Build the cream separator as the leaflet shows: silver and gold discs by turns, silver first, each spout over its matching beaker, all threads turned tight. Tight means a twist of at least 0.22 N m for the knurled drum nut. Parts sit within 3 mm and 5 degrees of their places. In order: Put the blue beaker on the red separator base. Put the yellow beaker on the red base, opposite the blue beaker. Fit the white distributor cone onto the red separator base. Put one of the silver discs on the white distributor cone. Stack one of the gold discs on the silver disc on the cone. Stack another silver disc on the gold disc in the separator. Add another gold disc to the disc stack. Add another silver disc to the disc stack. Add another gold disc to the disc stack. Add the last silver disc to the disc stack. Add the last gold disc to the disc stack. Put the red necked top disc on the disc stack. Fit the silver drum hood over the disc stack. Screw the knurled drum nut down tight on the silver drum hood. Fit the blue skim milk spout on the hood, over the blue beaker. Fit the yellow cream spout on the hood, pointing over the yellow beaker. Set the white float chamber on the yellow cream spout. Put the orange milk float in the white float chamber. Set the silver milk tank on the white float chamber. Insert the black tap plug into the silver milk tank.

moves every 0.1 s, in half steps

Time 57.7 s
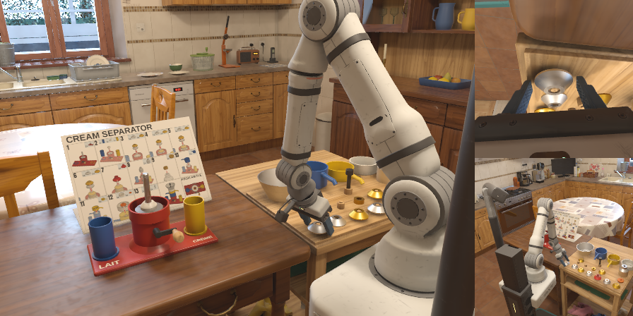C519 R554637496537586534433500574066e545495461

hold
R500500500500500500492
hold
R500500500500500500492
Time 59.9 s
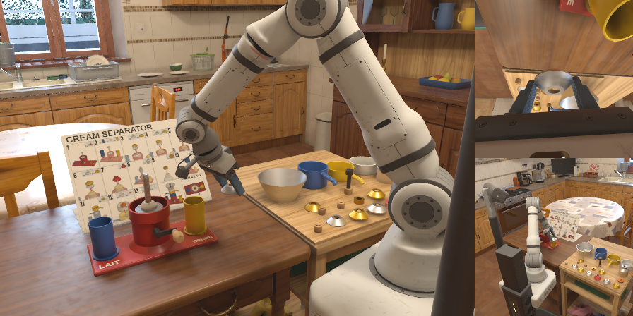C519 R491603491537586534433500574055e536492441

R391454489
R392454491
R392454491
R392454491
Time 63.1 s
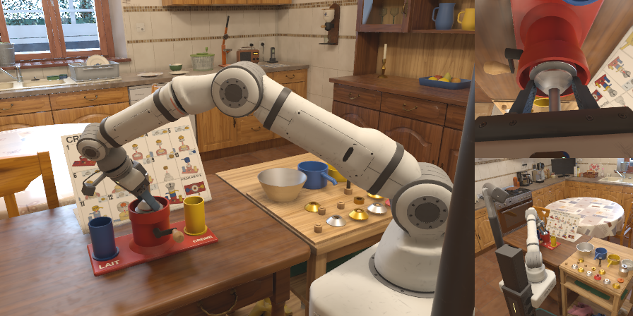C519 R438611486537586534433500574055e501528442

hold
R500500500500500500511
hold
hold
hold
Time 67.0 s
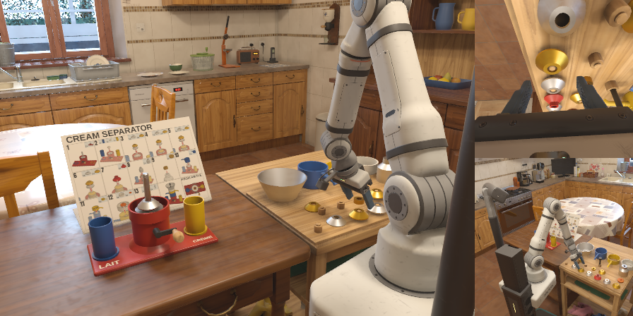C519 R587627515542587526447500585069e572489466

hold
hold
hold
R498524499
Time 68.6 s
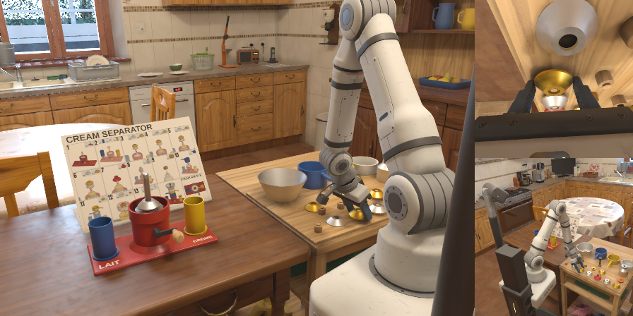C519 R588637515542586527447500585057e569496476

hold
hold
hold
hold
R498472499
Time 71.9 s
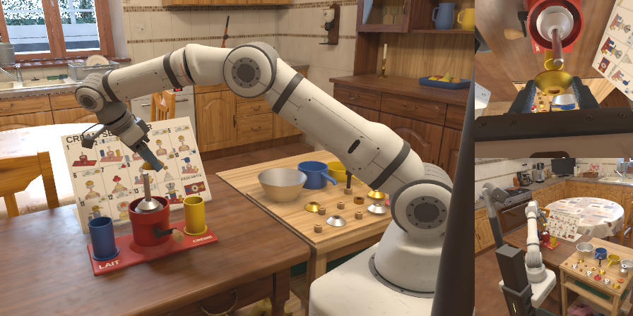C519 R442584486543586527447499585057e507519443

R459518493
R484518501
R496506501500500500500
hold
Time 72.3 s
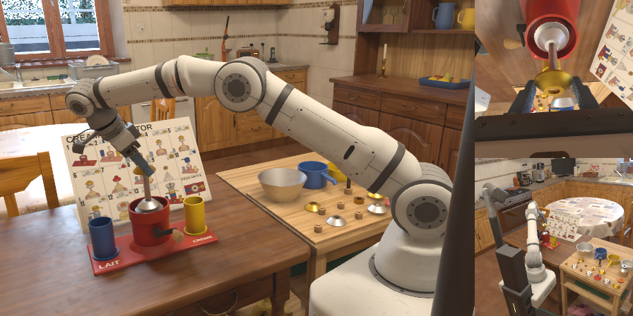C519 R438587486543586528447499585057e502525443

hold
R501506502
R501514502
R501518502
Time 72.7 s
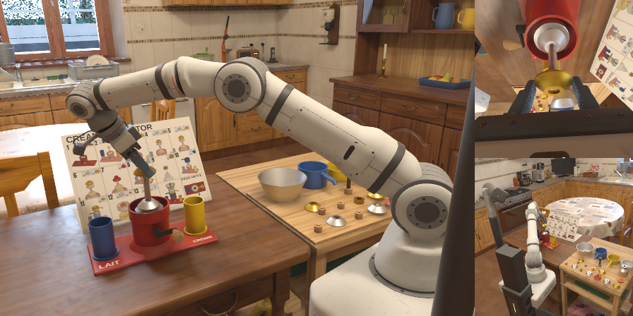C519 R439588486543586528447500585057e502526443

R500518500
R502516499
R502516499
R500514500
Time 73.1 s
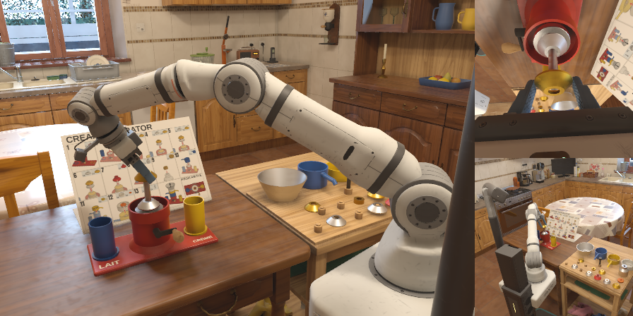C519 R439592486543586528447499585057e502526443

R500518500
R500528500
R500540500
R500552500
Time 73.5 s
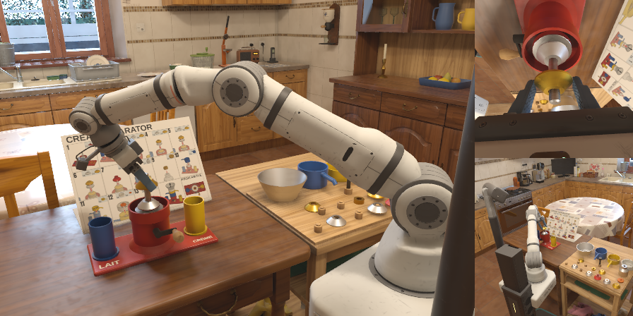C519 R439597486543586528447500585057e501528443

R500558500
R500552500
R500540500
R500526500
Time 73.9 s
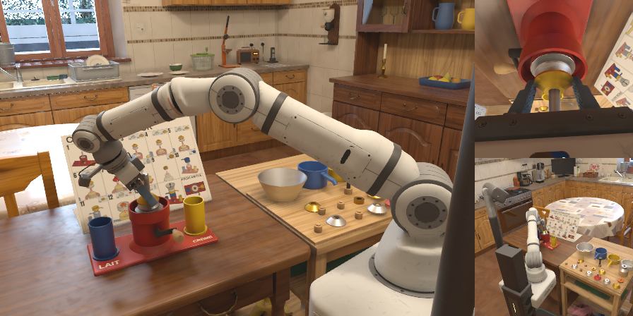C519 R439608486543586528447500585057e499531444

R500514500
hold
hold
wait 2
R500500500500500500510
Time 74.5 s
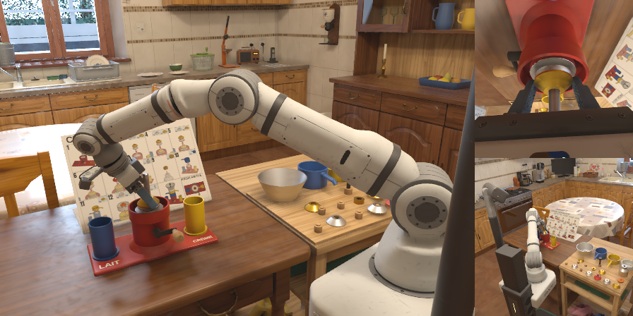C519 R439610486543586528447500585057e499532444

hold
hold
R502498499
hold
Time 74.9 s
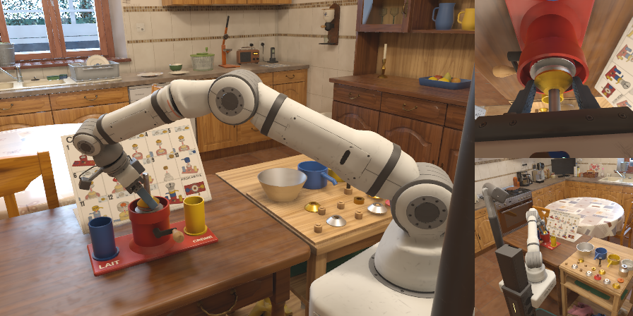C519 R439610486543586527447500585057e499532444

hold
hold
hold
R500496500
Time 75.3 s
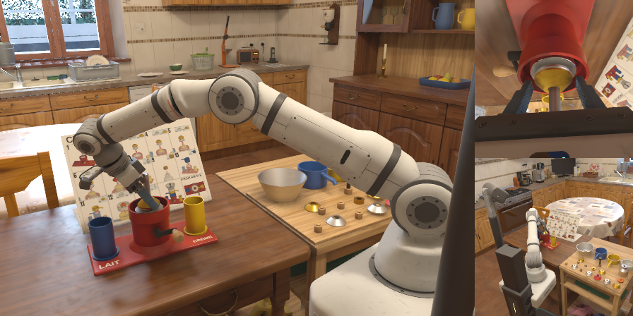C519 R439609486543586528447500585067e499532444

R501474502
R509448502
R538434508
R568438514
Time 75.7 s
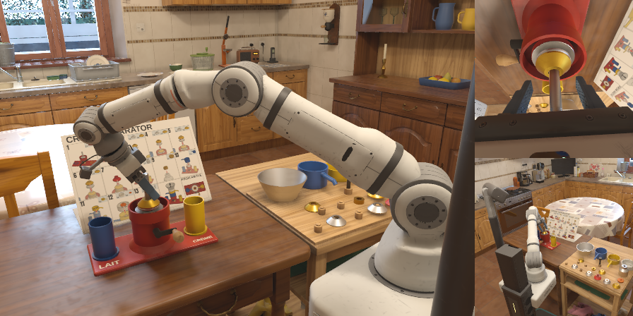C519 R441601487543586528447499585067e502526444

R593458521
R605482524500502500500
R609502525
R609510525
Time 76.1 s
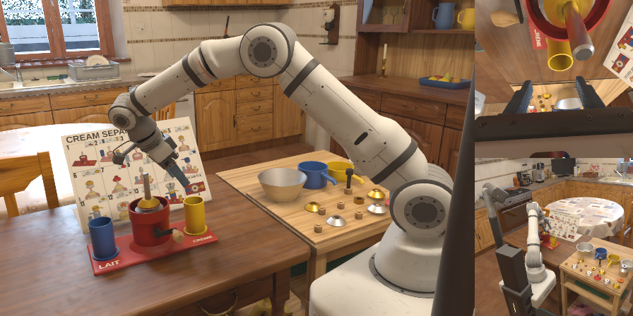C519 R462596492543586527447499585067e517508444

R609516525499502498500
R609518525
R607520526500502500500
R607520524500502500500
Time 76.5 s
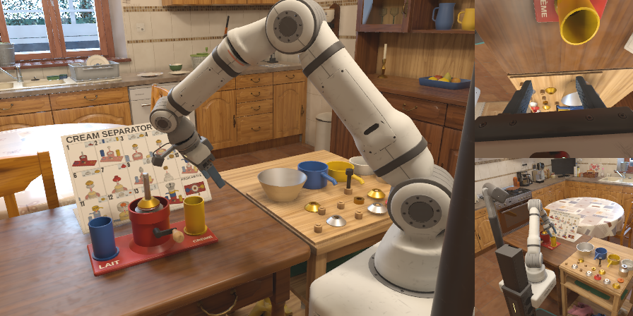C519 R484600497543586527448500585067e529498446

R607522524
R607522526500502500500
R607522526
R609520525500502500500
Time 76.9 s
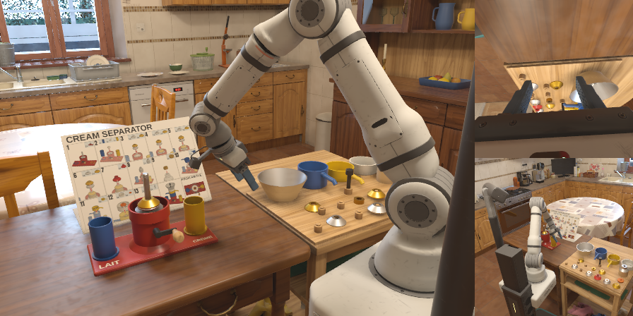C519 R507605502543586526449500586067e540492448

R607520524
R607520524500502500500
R607520526
R607522526501502498500
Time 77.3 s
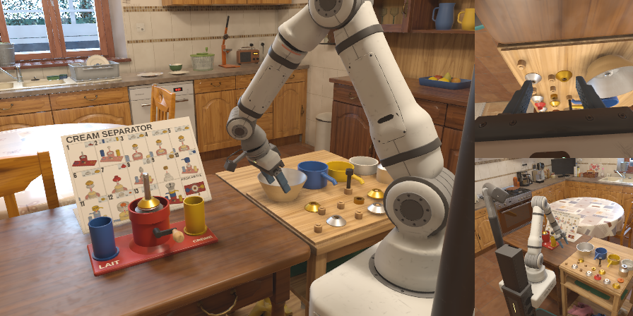C519 R529609507543587525450500587067e550489450

R607522526501502498500
R607522524500502500500
R607520526500502500500
R609520525
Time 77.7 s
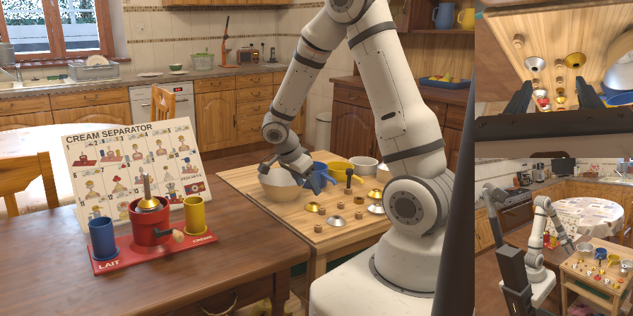C519 R548613511544587525451500587067e558487454

R607522526
R607522526500502500500
R607520526
R607520526
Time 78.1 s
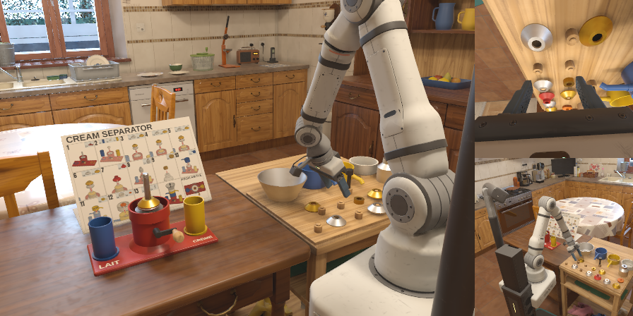C519 R573618517544587524452500588067e567487459

R607520526501502498500
R607522526
R601520525502502499500
R590520522
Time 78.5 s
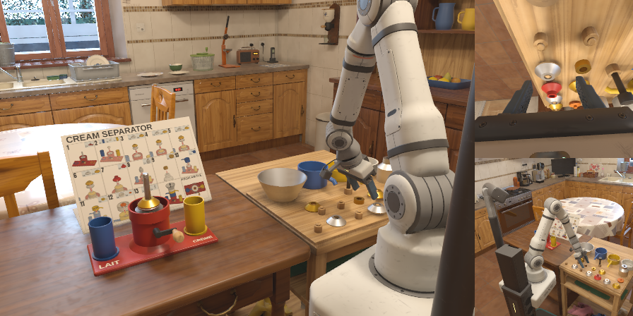C519 R593622522544586524453500588067e576489466

R563524516
R536526511
R514518506
R505506503
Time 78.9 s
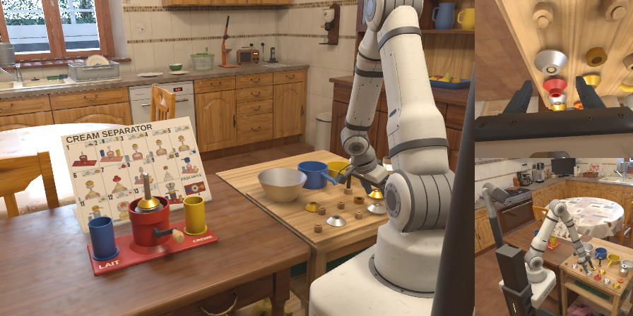C519 R604627524544586524453499589067e581492471

hold
hold
hold
hold
R501522498498502501500
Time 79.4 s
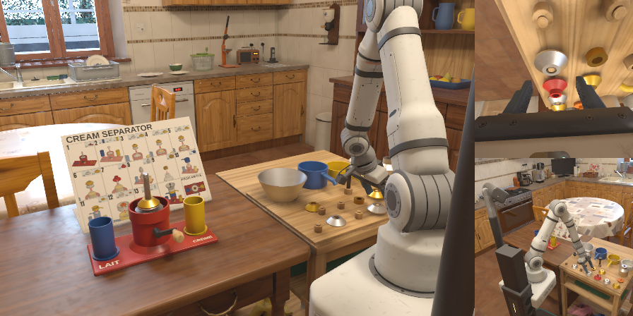C519 R604628524544586524453499589067e581492471

R503544495
R501550498
R500536500
R500518500
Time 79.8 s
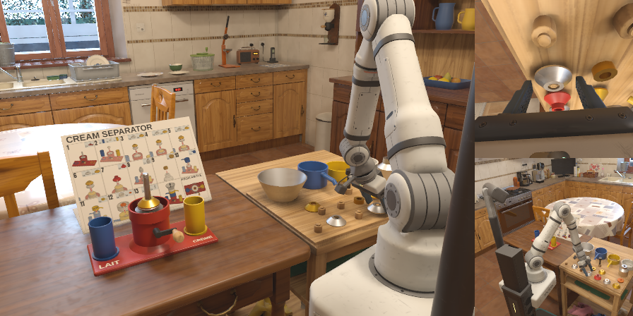C519 R605636524544587523454500589067e580497479

hold
R500500500
R500500500500500500492
hold
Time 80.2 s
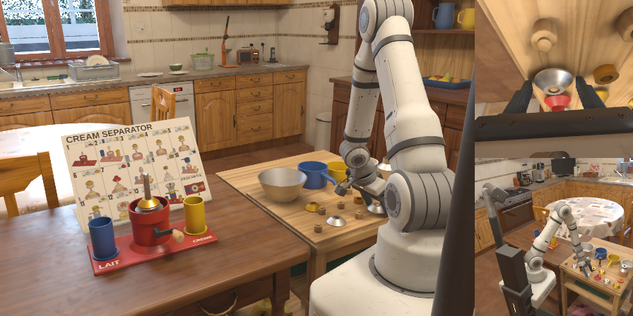C519 R605637524544587523454500589064e580498480

hold
R500498500500500500492
hold
hold
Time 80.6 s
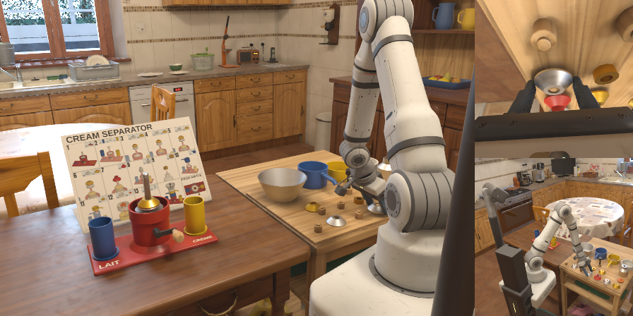C519 R605637524544587523454500589057e580498480

hold
R500500500500500500492
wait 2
R496474499
R486450496
R455442488500498500500
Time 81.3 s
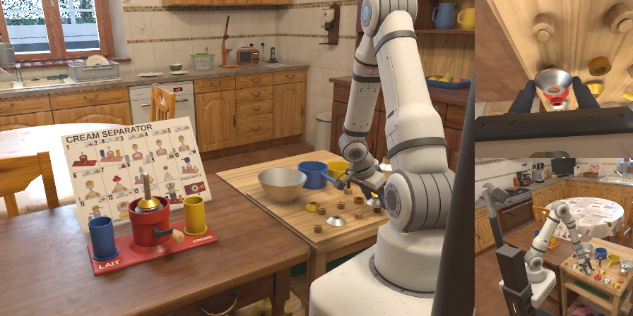C519 R603630523544587523454500589057e580494475

R422452481
R400462476499498498500
R395468474500496500500
R395470474
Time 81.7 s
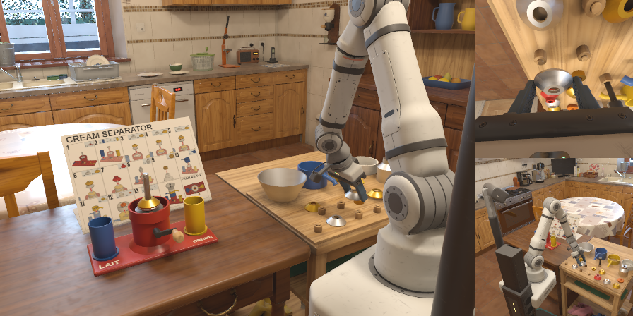C519 R582622519544586524452500588057e571489465

R393470476498498501500
R393470476498498501500
R393470476498496501500
R393468476
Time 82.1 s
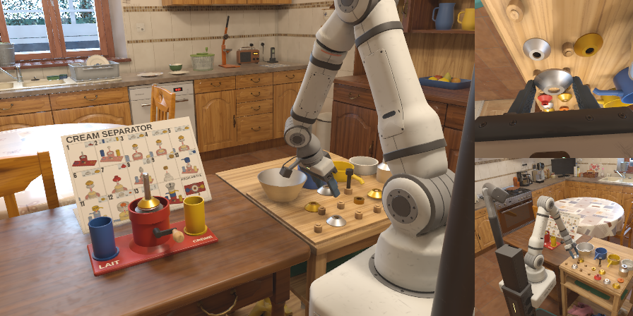C519 R563617515544586525450500587057e562487457

R393468476501496502500
R393470476
R393470476500498500500
R394468478500498500500
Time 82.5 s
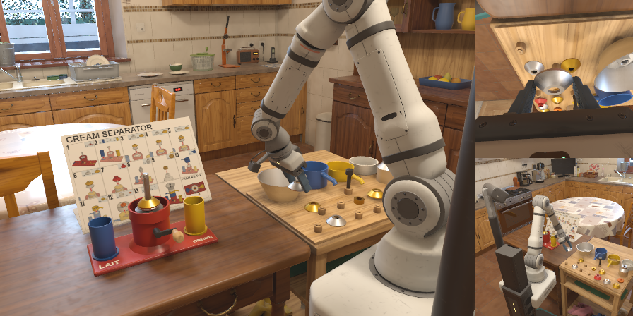C519 R541610509543586526449500586057e555487451

R394468478498496501500
R393468476498496501500
R393470476500496500500
R394470478
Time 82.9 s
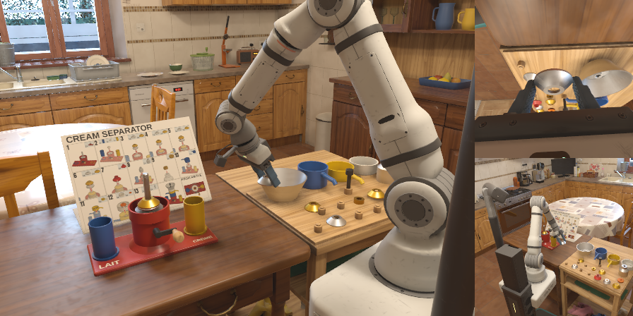C519 R516603504543586527446500584057e547488447

R396468478500498500500
R393468476500496500500
R393470476
R395470476501496502500
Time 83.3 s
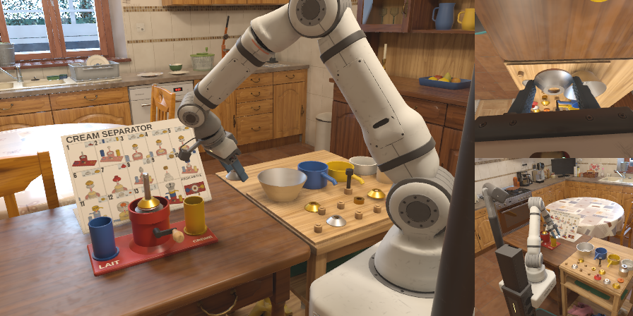C519 R494597499542586528445500583057e538492445

R396468478
R395468476498496501500
R393468476500496500500
R393470476
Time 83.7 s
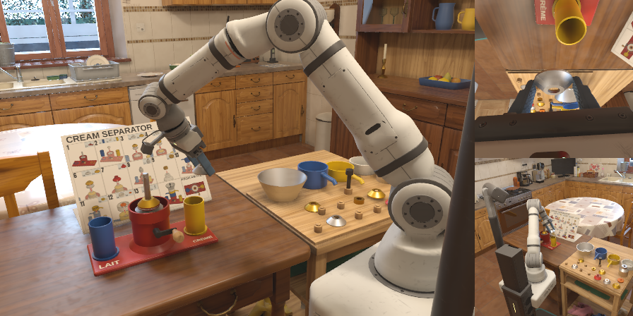C519 R472590494541586529442500582057e527499444

R393468476501496502500
R393468476
R396470478500496500500
R400478478
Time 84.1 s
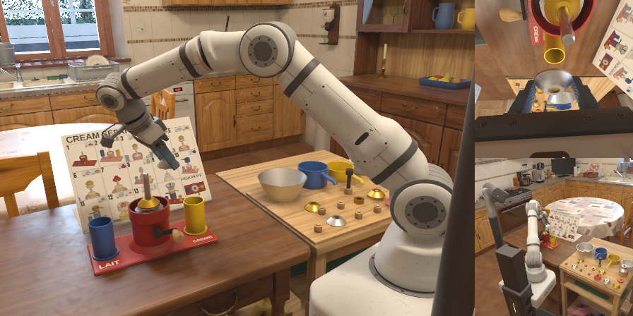C519 R451584490541586530440500580057e515509443

R411486479500498500500
R436504487
R462520492501498502500
R485518498
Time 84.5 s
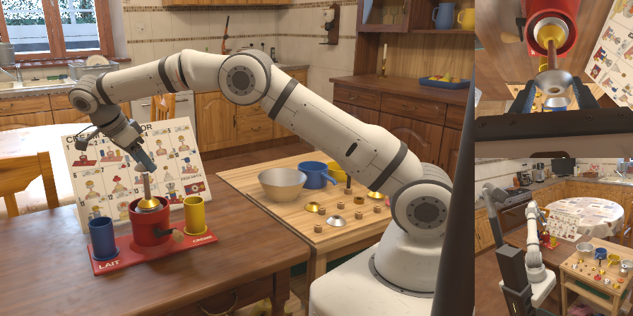C519 R439585487540586530440500580057e504522442

hold
hold
hold
hold
R501504498
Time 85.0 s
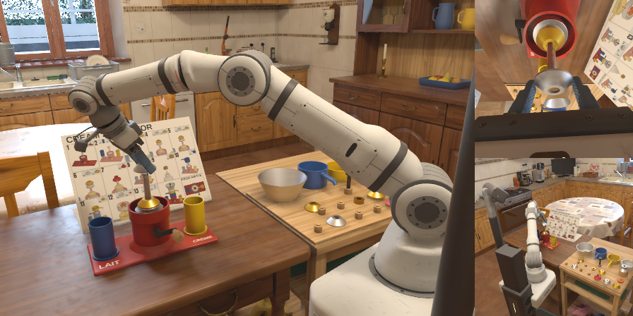C519 R439585487540587530440500580057e504522442

R501508496
R501516496
R501520498
R500520500
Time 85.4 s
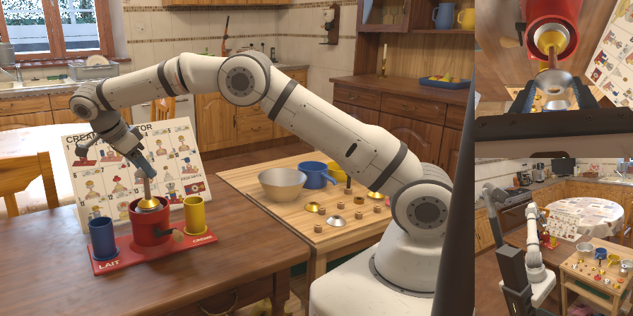C519 R439588486540587530440500580057e504523442

R500514500
R500512500
R500512500
R500514500
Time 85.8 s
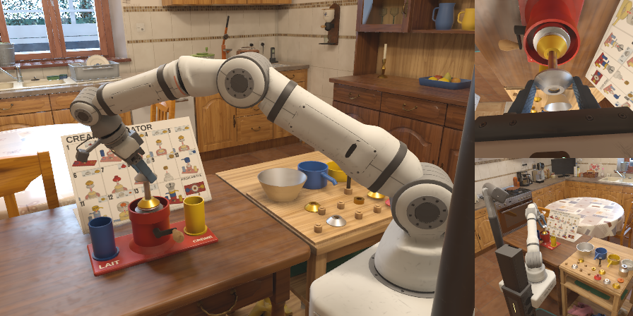C519 R439591486540587530440500580057e503523442

R500518500
R500526500
R500536500
R500548500
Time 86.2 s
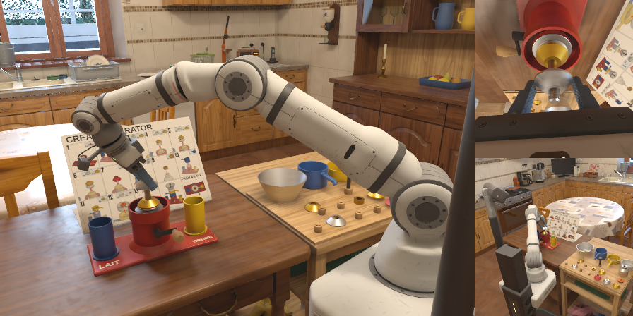C519 R439598486540587530440500580057e502525442

R500554500
R502548499
R500538500
R500524500
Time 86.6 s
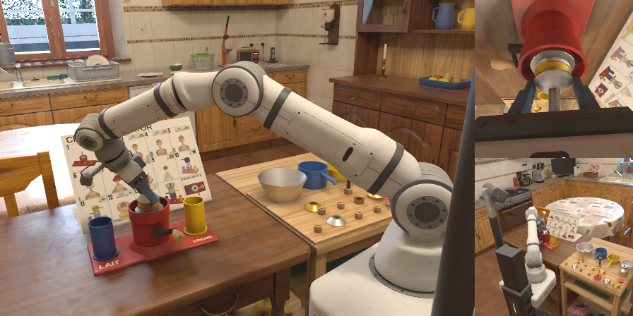C519 R439607486540587530440500580057e501528443

R500514500
hold
R502500499
hold
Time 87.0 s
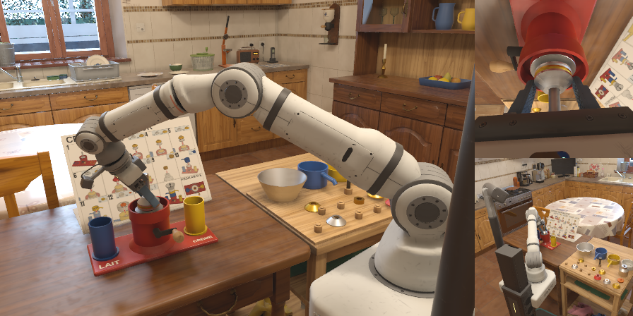C519 R439609486540587530440500580057e500528443

hold
R500498500500500500511
hold
hold
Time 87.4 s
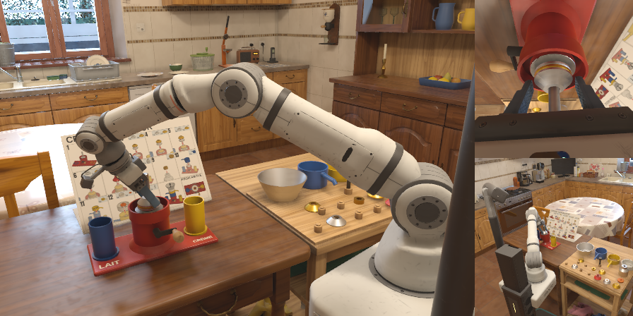C519 R439608487540587530440500580068e500528443

hold
R502486499
R504462501
R523444508499506502500
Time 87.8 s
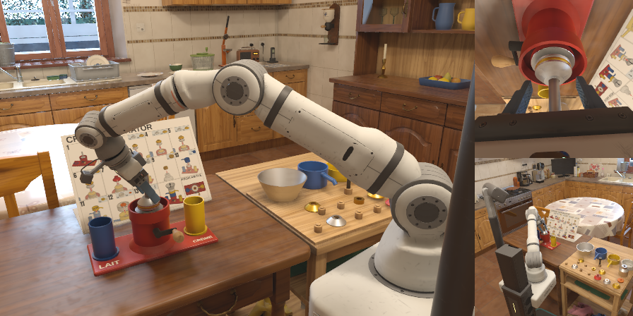C519 R439604487540587530440500580068e501527443

R555446520495514505500
R583460530494520508500
R598480537494524510500
R602498536493526510500
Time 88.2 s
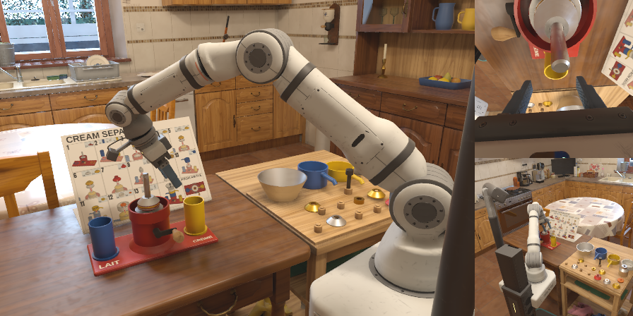C519 R456597493538590521452500588068e513513446

R602508538493528512500
R602512538495526512500
R602512538495526512500
R602512538497526511500
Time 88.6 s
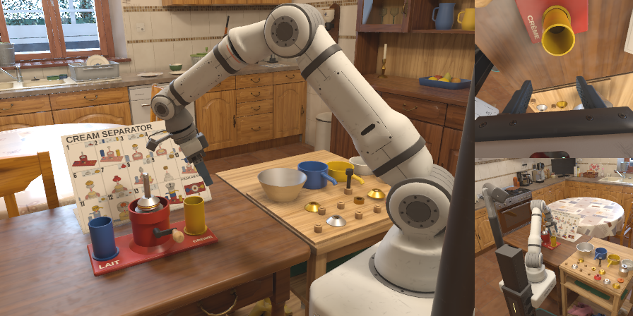C519 R478600501533594510470500595068e527502451

R601512540497526511500
R600512538497526511500
R600512538498526513500
R601512540498526513500
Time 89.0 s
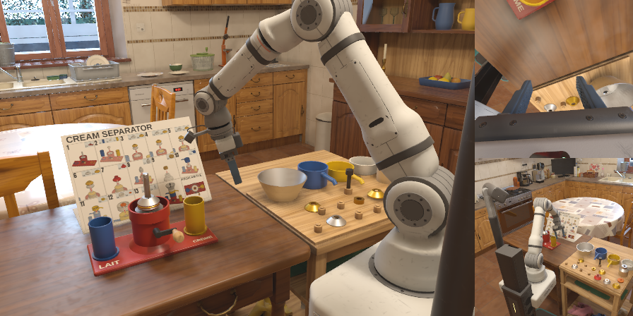C519 R499602509525597503488500599068e541495455

R601512540499526513500
R599512541499526513500
R598514539501526512500
R599516541501526512500
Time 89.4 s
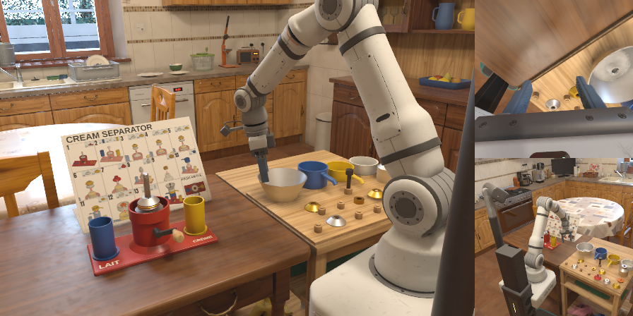C519 R519605517516599499507500600068e553490458

R599520541501524512500
R597524541501524512500
R596530539503524512500
R592538540503524512500
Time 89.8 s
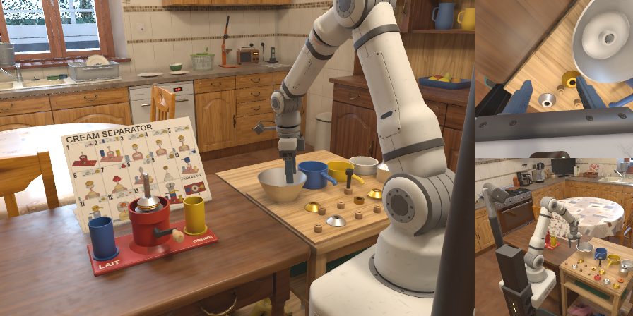C519 R539611525507600498524500597068e563489462

R589548537503524510500
R578560534504520507500
R560570527504516507500
R538568516504510505500
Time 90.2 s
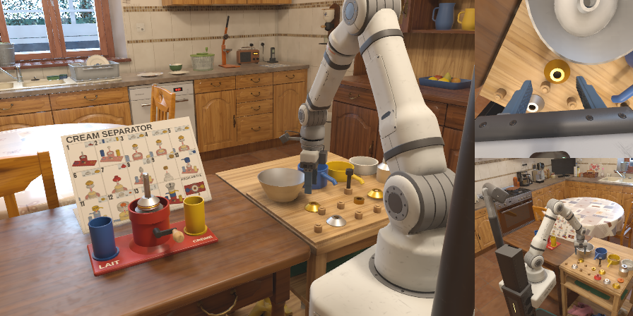C519 R554624531500600500537500593068e569493471

R519556509
R505536503500502500500
R500518500
hold
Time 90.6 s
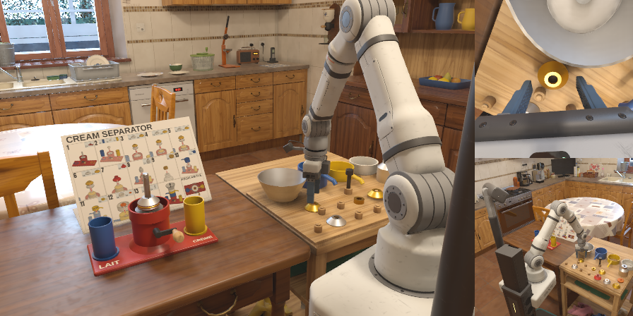C519 R556630532500600500539500592068e569497477

hold
hold
hold
R501522498
R503542495
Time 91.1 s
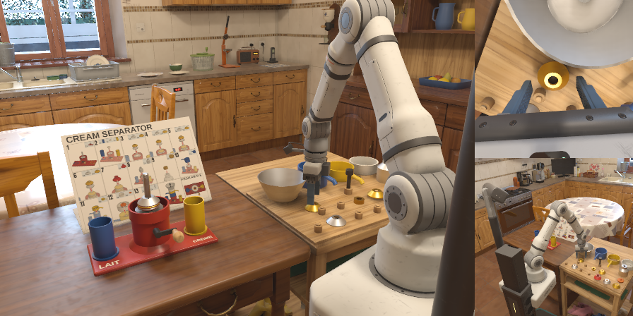C519 R556633532500600500538500592068e569498478

R503548497
R502534499
R500518500502500499500
R500506500
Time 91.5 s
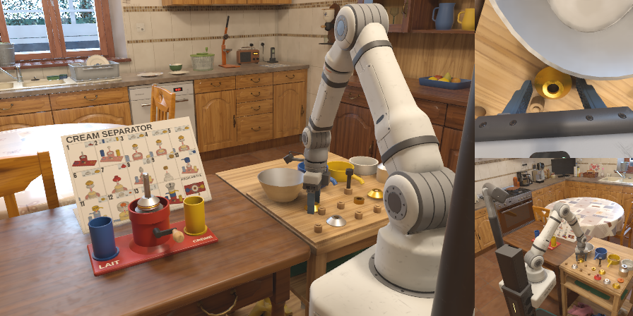C519 R556639532500600500538500592068e568502483

hold
R499500498500500500492
hold
hold
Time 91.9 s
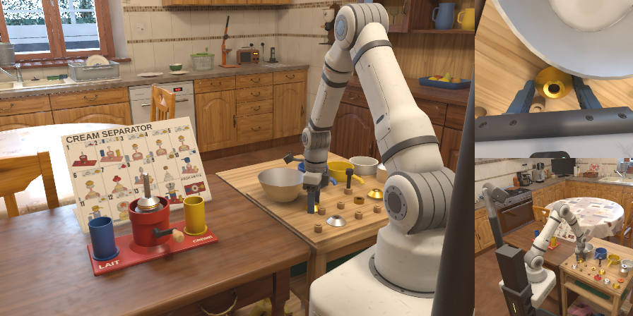C519 R556639531500600501539499592060e568501482

R501500502500500500492
hold
hold
R500500500500500500492
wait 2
R500474500
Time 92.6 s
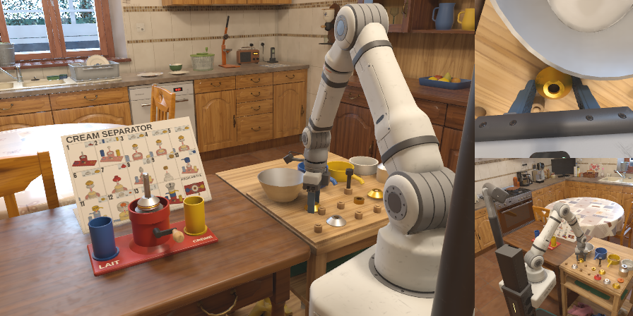C519 R556639532500600500539499592056e568502483

R498446499
R483422490
R464414483
R439422476
